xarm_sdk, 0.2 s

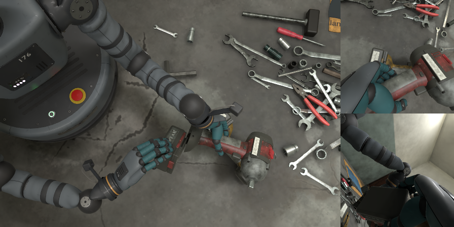R 447 139 248, 32 82 -47, -34 56 75, 71, tips 15 6 126, 22 91 126, 4 92 126, -12 93 121, -27 93 108. L 532 295 177, 77 -26 -59, 31 -65 69, 42, tips 15 -22 124, 19 -84 126, 2 -73 125, -12 -69 122, -28 -70 109. Camera 512 130 1114, -16 11 -98, 60 80 -1
right.set_servo_cartesian([446.9, 138.6, 248.1, 121.8, 27.7, 174.7])
right.set_gripper_position(625)
right.move_thumb(14.8, 6.0, 126.4)
right.move_index(21.6, 91.0, 125.8)
right.move_middle(4.4, 92.2, 125.9)
right.move_ring(-11.9, 92.6, 121.3)
right.move_little(-27.4, 92.9, 107.8)
left.set_servo_cartesian([532.5, 295.4, 176.5, 130.5, -24.8, 51.7])
left.set_gripper_position(372)
left.move_thumb(15.1, -21.6, 123.9)
left.move_index(18.6, -84.2, 125.5)
left.move_middle(2.3, -73.0, 125.5)
left.move_ring(-12.5, -68.9, 122.0)
left.move_little(-27.8, -70.1, 109.2)

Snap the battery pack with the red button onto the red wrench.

right.set_servo_cartesian([447.1, 146.7, 244.4, 121.6, 27.9, 174.6])
right.set_gripper_position(491)
right.move_thumb(14.7, 39.1, 123.4)
right.move_index(20.8, 69.6, 125.0)
right.move_middle(3.9, 85.3, 125.6)
right.move_ring(-11.8, 88.2, 121.7)
right.move_little(-27.4, 93.2, 108.4)
left.set_servo_cartesian([532.8, 296.2, 182.3, 129.8, -26.6, 52.0])
left.set_gripper_position(242)
left.move_thumb(10.1, -53.6, 111.9)
left.move_index(21.0, -51.8, 118.6)
left.move_middle(4.0, -59.3, 120.6)
left.move_ring(-12.5, -68.8, 122.0)
left.move_little(-27.4, -69.0, 109.2)
